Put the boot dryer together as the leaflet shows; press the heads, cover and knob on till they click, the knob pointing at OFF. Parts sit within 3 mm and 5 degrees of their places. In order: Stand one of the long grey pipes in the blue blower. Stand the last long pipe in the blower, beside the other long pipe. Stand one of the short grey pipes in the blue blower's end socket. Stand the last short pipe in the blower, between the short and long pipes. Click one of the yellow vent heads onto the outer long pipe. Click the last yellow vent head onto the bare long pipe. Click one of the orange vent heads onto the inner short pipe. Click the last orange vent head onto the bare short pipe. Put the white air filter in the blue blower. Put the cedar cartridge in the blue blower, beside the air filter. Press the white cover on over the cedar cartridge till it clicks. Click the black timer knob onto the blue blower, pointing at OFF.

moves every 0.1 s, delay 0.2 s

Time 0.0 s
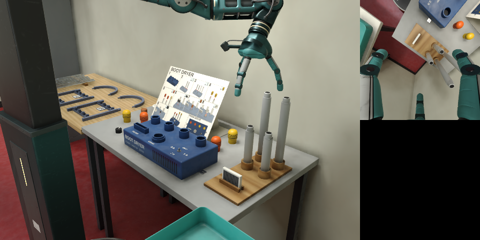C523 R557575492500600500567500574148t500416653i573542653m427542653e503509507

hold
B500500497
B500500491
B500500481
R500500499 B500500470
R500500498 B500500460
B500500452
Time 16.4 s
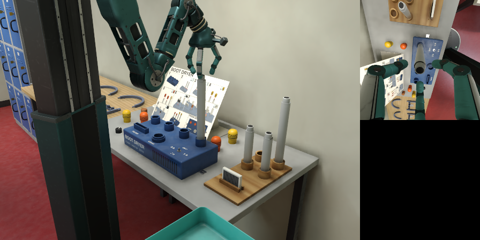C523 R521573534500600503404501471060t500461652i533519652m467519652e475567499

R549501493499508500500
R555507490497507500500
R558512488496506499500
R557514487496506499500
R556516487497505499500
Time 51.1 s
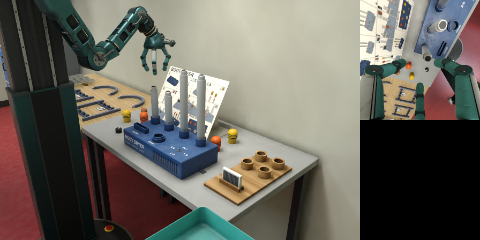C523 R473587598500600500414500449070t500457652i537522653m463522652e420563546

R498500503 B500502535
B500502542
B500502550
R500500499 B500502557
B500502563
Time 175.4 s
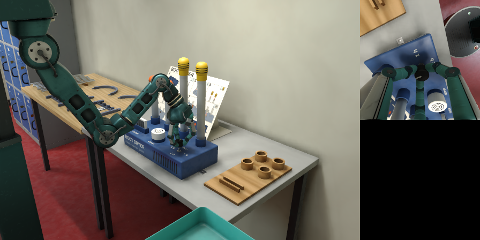C523 R500640522499600501403499522023t500485651i518511651m481511651e433619503

R500508500i461480469m539478468
R499509500i461480469m539478468
R500510500i461480469m539478468
R500510500i461480469m539478468
R500511500i461480469m539478468
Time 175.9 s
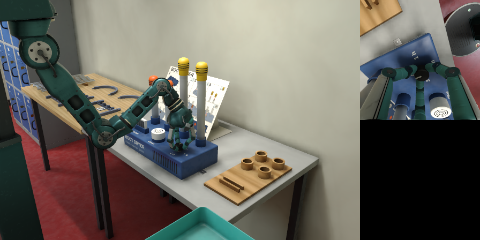C523 R499645522499600501403499523023t500485651i518511651m481511651e431621502

R500515500i461480469m539479468
R499518500t500530480m538478471
R500518500
hold
R500513501
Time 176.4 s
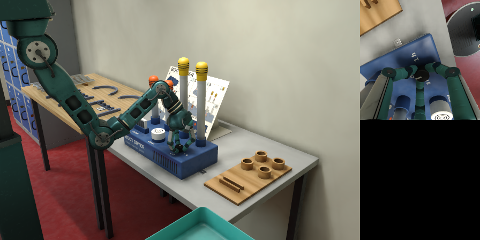C523 R500646522501600502403501523022t500485650i518510650m481511650e430621501

R500508501
R500505501
R500502500
hold
R500502500
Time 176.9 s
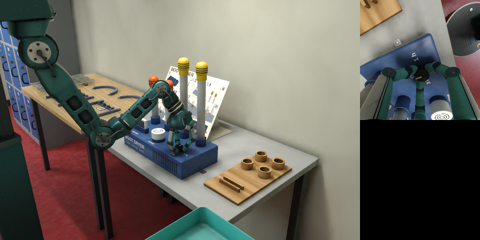C523 R500646522500600501403500523022t500485650i518511651m481511650e431621501

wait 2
R500501500t500516491i478488487m522488488
R500500501t500499500i499500500m501500500
Ri501500500m499500500
R500501500t500499500
Rt500499500i500500499m499501500
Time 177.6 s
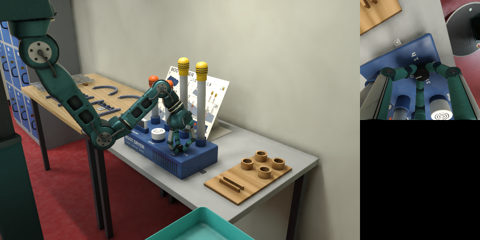C523 R500645522500600501403499523028t500482651i521512652m479512651e431621502

Rt500498500i501501500m499501500
Rt500487500i508504500m492505500
Rt500480501i514508501m487508501
R500493500i512507501
R500483500t500491501i506504501m494503501
R496475497499499500500
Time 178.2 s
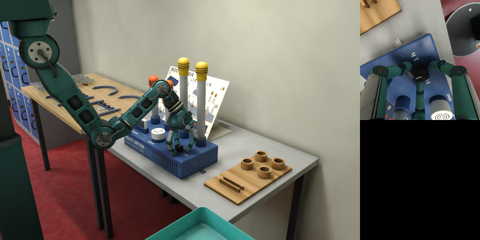C523 R499645522499600501403499523057t500464652i532519652m467519652e431620502

R491470493
R485465488500499499500
R481463483500500497500
R480466482502500493500
R483472485504501489500
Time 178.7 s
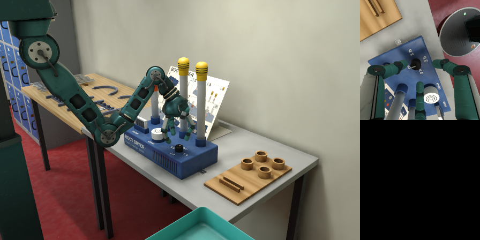C523 R494628517502600500402502522062t500461652i534520653m466520652e434619503

R487481490504501489500
R492488494503500491500
R496494497502500495500
R499497499
R500500500500500500500
